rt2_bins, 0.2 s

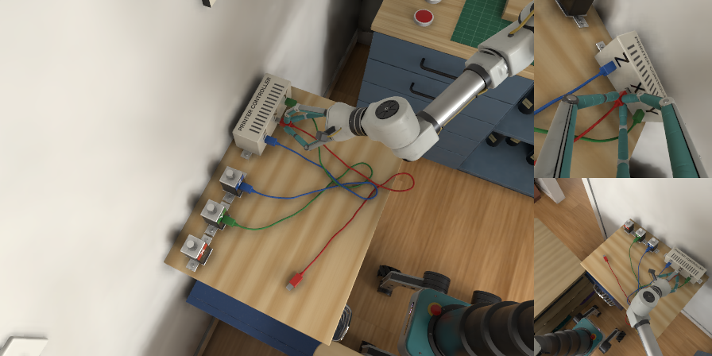R 665 -246 44, 81 -5 -59, 24 -88 40, 8, tips 0 -14 198, 3 2 196, -11 7 199. Camera 453 226 931, 21 -33 -92, -92 -39 -7

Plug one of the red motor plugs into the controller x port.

0 131 128 128 128 128 128 255 128 128 128 128 128 128 128 128 128
